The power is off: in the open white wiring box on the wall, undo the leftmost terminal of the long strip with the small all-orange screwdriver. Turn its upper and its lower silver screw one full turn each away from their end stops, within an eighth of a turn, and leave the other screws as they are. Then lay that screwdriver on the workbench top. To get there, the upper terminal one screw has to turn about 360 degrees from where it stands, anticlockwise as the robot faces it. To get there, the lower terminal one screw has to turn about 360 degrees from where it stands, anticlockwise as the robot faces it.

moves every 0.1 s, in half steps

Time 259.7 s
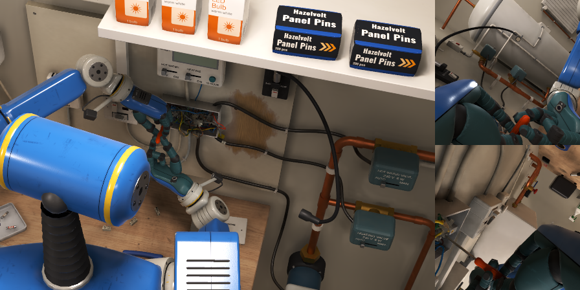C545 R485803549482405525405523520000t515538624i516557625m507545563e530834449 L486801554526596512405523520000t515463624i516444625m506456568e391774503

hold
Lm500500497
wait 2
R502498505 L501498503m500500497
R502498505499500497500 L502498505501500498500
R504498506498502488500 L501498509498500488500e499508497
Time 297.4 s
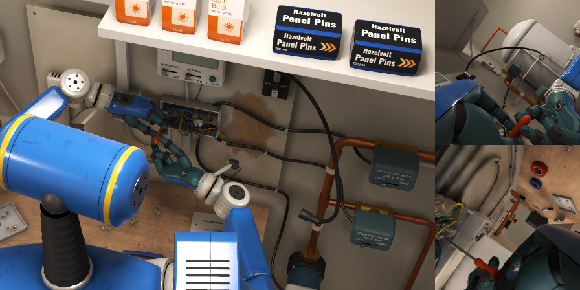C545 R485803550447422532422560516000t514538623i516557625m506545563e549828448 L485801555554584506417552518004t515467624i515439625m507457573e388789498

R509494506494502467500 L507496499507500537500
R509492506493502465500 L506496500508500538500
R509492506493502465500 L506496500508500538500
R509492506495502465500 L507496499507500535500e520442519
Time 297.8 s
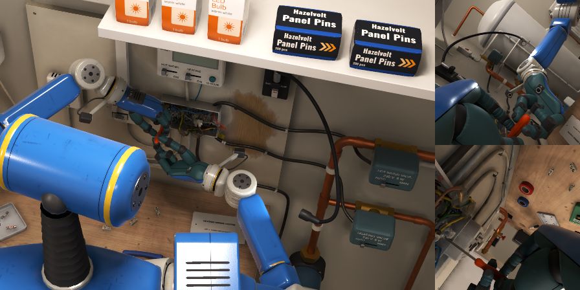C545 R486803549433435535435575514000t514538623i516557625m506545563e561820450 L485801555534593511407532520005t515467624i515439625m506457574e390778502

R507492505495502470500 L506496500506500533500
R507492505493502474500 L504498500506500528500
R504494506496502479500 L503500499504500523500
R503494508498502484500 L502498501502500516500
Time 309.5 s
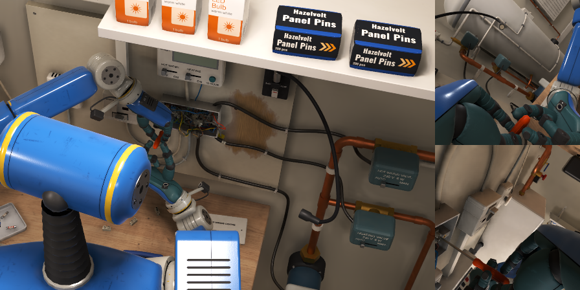C545 R484807548499402521402505521007t515531624i516562625m507544574e520835450 L485804553508598516402505521000t515462624i516444625m506455563e394770504

L501498503
hold
L499496502
L499496502
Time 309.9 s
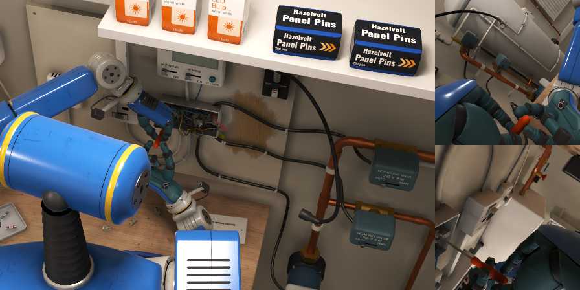C545 R484807548499402521402505521007t515531624i516562625m507544574e520835450 L485804554508598516402505521000t515462624i516444625m506455563e394770505

hold
L500498500
L501496503
hold
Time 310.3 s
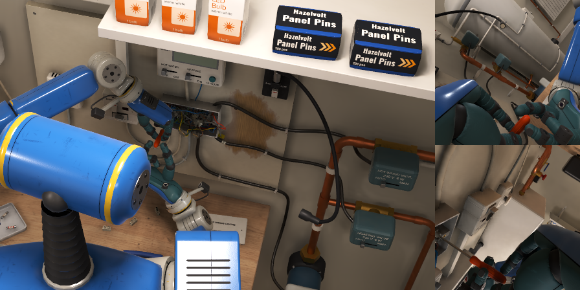C545 R484807548499402521402505521007t515531624i516562625m507544574e520835450 L485804555508598516402505521000t515462624i516444625m506455563e395770505

L499498497
hold
hold
hold
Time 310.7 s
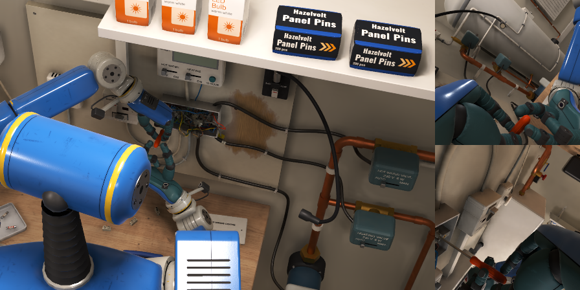C545 R484807548499402521402505521007t515531624i516562625m507544574e520835450 L485804554508598516402505521000t515462624i516444625m506455563e395770505

hold
hold
R500496500 L500496500
R499496502501500503500 L501496503
R501496503500500504500
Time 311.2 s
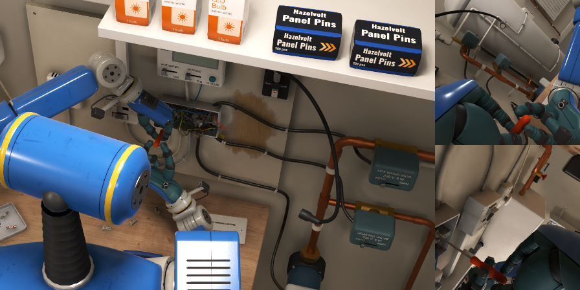C545 R484807548500402521402505521007t515531624i516562625m507544574e519834451 L485804555508598516402505521000t515462624i516444625m506455563e395770505

R500496504500500504500 L502496501
R500496504501500503500 L504496501
R500496504501500503500 L504494501
hold
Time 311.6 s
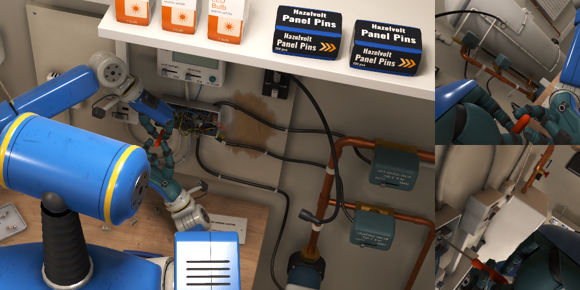C545 R484806549502402521402502521007t515531624i516562625m507544574e518834452 L485804555508598516402505521000t515462624i516444625m506455563e396770505

L501496503
hold
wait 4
R501500503
hold
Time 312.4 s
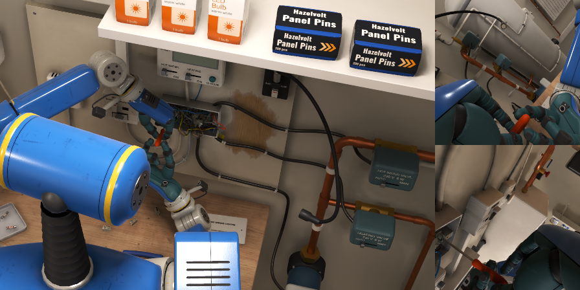C545 R484806549502402521402502521007t515531624i516562625m507544574e518834452 L485803555508598516402505521000t516462624i516444625m506455563e396770505

Li507533481
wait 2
R502496501
R503496499
hold
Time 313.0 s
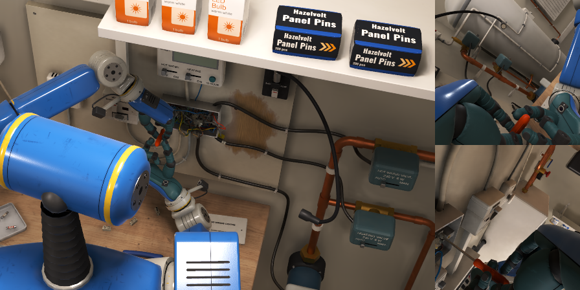C545 R484806550502402521402502521007t515531624i516562625m507544574e518834453 L485803555508598516402505521000t516462624i516444625m506455563e396770505

hold
R502498501
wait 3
Rt500505500i500497500
hold
Rt500505500i500496500
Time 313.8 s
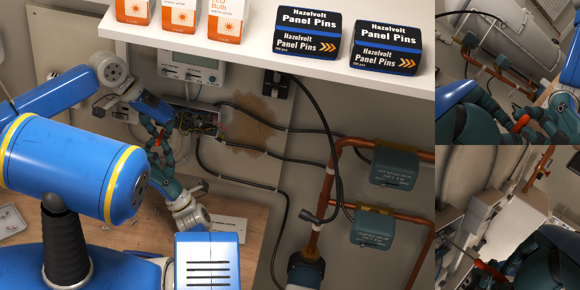C545 R485806550502402521402502521003t515534625i516561625m507544574e518834453 L485803555508598516402505521000t516462624i516444625m506455563e396770505

Rt500505500i500496500
Rt500505500i500496500
Rt500506498i501495498
Rt502519492i503482492m500500498
Rt504531485i506471485m500500497
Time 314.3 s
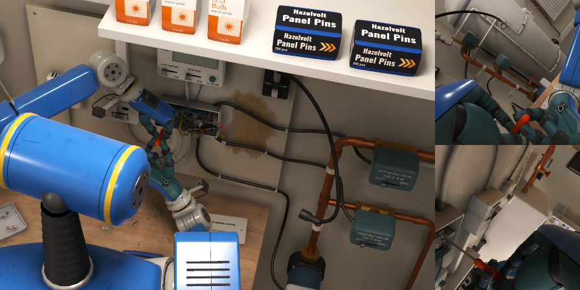C545 R485806550502402521402502521000t516538624i516557625m507544573e518834453 L485803555508598516402505521000t516462624i516444625m506455563e396770505

Rt504533483i506469483m500500497
Rt504533483i507468483m500500497
Rm500500497
Rm500500497
Rm500500497
hold
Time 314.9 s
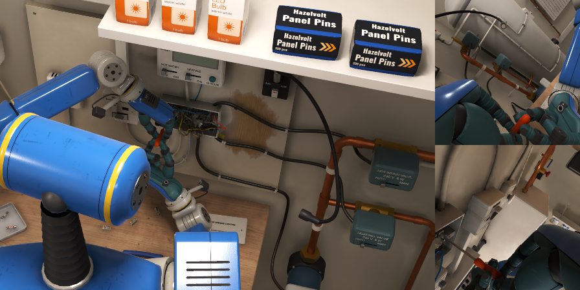C545 R485806549502402521402502521000t516538624i516557625m507544568e518834453 L485803555508598516402505521000t516462624i516444625m506455563e396770505

Rm500500497
hold
Rm500500497
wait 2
R500498504i507468482m500501498 L503498503
R501498507499500497500 L501498507499500497500
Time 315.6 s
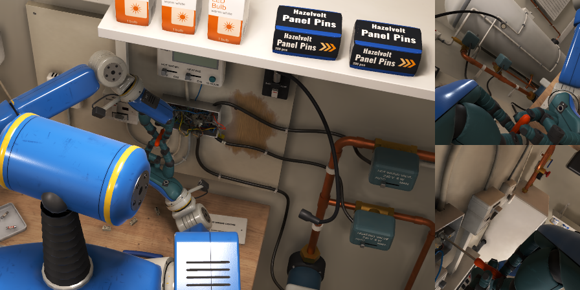C545 R485806550502402521402502521000t516538624i516557625m507544564e518833453 L485803555508598516402505521000t516462624i516444625m506455563e396770505

R504498510497500486500 L501498509497500486500
R510500513494500472500 L500500511494498472500
R512500513491500464500 L497502512493498465500
R511502511490502461500 L497502512493500463500
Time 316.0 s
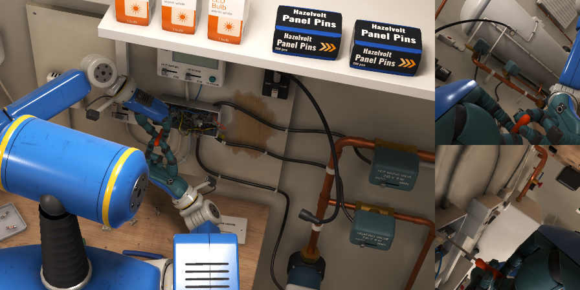C545 R485805550491403522403514520000t514538624i516557625m507545562e525833452 L485803555519597513403517520000t516463624i516444625m506455563e393775503

R511502511490502459500 L497504512494500461500
R513502512492502462500e548496489 L500504511493500463500
R511502511493502475500e526498495 L503502510495498474500
R508502512496502490500
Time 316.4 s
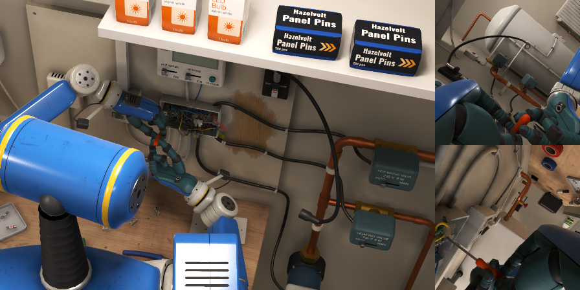C545 R485805550468409527409538519000t514539624i516558625m507545562e534833449 L484803555542591509410539519000t516462624i516444625m506455563e390785500

R506502511
hold
hold
R506502511497502490500 L506500511499500491500
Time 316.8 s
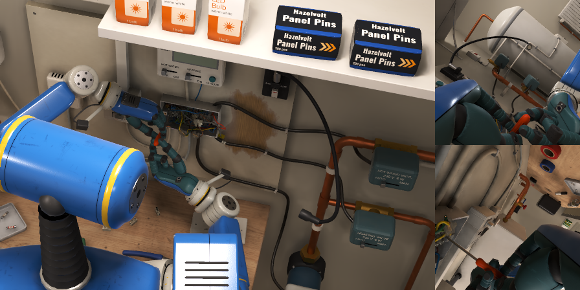C545 R485805550466410528410540519000t514539624i516558625m507545562e534833449 L485803555544590509411542519000t516462624i516444625m506455563e390785500

R508502512496502483500 L504502512497500486500
R510500513496502479500t506531484 L504502512495500481500
R510500513495502481500 L505502515497500481500
R508502512494502487500 L506502513497498486500
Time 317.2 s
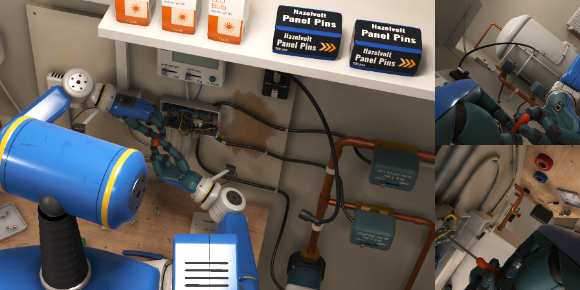C545 R485805550455416529416551518000t515540623i516558625m507545562e540832449 L484803555553585506416551518000t516462624i517443625m506455563e390789498

R506504513496502494500
hold
hold
R507502514496502488500 L506502513498500488500
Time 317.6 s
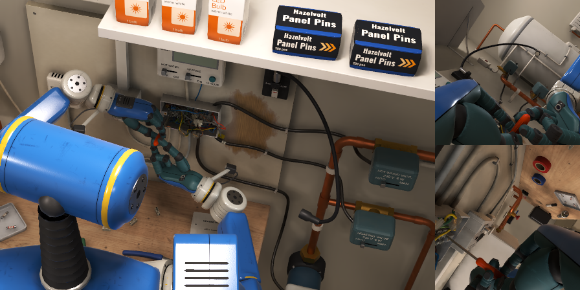C545 R485805550454417530417552518000t515540623i516558625m507545562e541831448 L484803555554584506417552517000t516462624i517443625m506455563e390790498

R509500515495502481500 L505502515497500480500
R509502515496502483500 L506502513
R507502514 L507502514497498490500t503469484
Rt505527485i506473484 Lt504475487i505524486
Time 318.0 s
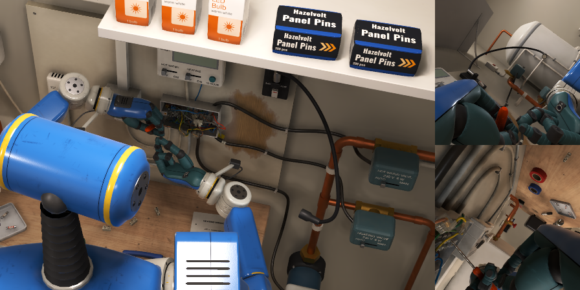C545 R486806552447422532422560517000t515544622i517552623m507545562e545829449 L485804558561579505421560516000t513456622i517450623m506455563e391793497

Rt505527485 Lt506474487i505525486
Rt501498503i500501502m499498512 Lt503505503i499494503m500501503
Rt501498503 Lt502501502i499498502m500501512
Rt501499502i500499501 Lt502500502i500501501m500501511
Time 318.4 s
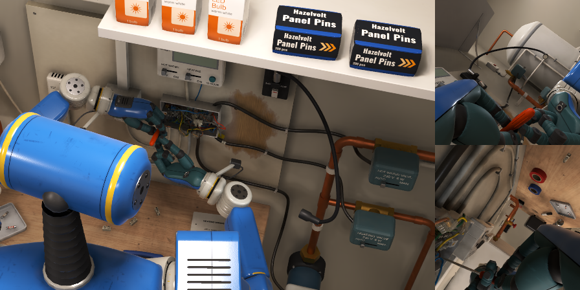C545 R486806552447422532422560517000t515542625i517555626m506543573e546830449 L485804557561579505422560516000t514459624i516446626m506457570e391794496

Rt501505498i501494498m500501503 Lt502492498i501509497m500500507
Rt502519492i503481492m500501498 Lt504478491i504522490m500500499
Rt502517493i503483493m500500497 Lt506467482i507532481m500500497
R498500495t501508498i500491497m500500497 Lt506467482i507531481m500500497
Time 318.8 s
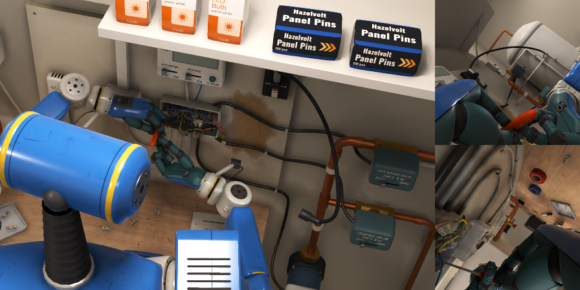C545 R486806552447422532422560517000t515544624i520552625m506543572e546830449 L485804557561579505422560516000t513457623i517449625m506456571e391794496

R499500493t501502499i498498499m500500497 Lt506467482i507531481m500500497
R499500493t501501499m500500497 Lm500500497
Rm500500497 Lm500500497
Lm500500497
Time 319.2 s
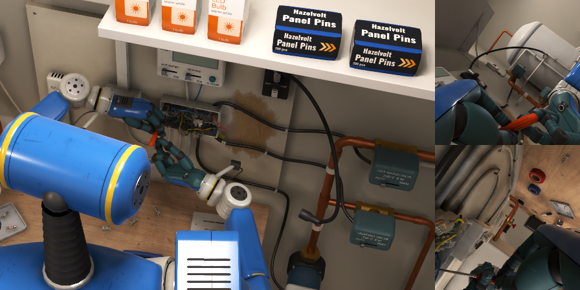C545 R486806551447422532422560517000t514542624i517553625m506544568e545830448 L485804557561579505422560516000t511456623i517450625m506456568e391794496

Lm500500497
Lm500500497
Ri501498499 Lm500500497
Lm500499498
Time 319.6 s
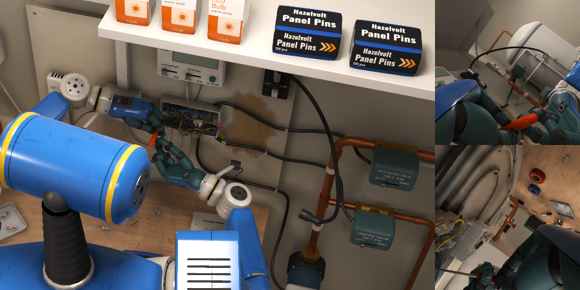C545 R486806551447422532422560517000t515542624i517554625m506544567e545830448 L485804557561579505422560516000t511456623i517450625m506456564e391794496

Lm500499498
Rm500500501
R497496497
hold
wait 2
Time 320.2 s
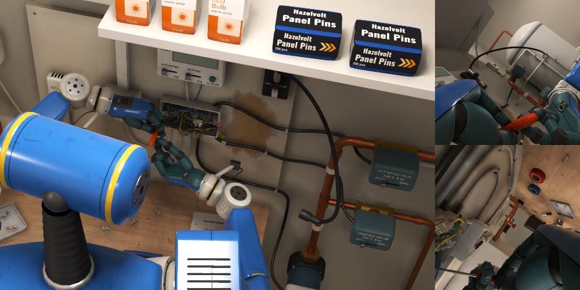C545 R486806551447422532422560517000t515542624i518554625m506544568e545830448 L485804557561579505422560516000t511456623i517450625m506455563e391794496

R498498495506506496500t500502499
R496500494513512490500t500496500i499503500m500500502
R495500491517516483500t500488501i498510501m500500504
R495500491521520480500t500485501i498513501m500500505
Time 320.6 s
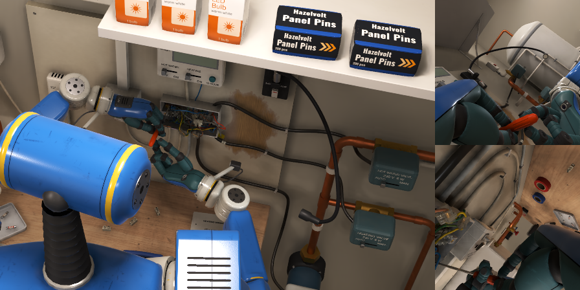C545 R485807550443423530428564528001t514535624i516559626m506544571e545831446 L485804557561579505422560516000t511456623i517450625m506455563e391794496

R494500489523522481500
R494502489523522481500i499506500m500500502
R493502491519518484500
R494500493516516487500t501499500
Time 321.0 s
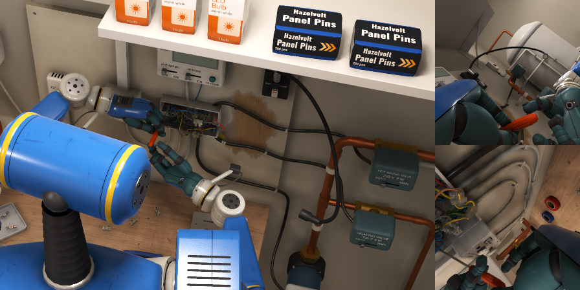C545 R484808549439426528440566545013t514527624i515567626m506544574e545832442 L485804557561579505422560516000t511456623i517450625m506455563e391794496

R493494497509510493500
R491490501
R488484502
R488486502t500501500
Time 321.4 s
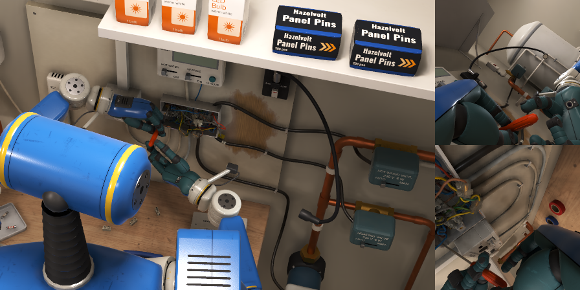C545 R482806549438427527444566550014t515527624i515567626m506544574e544833441 L485804557561579505422560516000t511456623i517450625m506455563e391794496

R491486501
R494490500
hold
R496496499
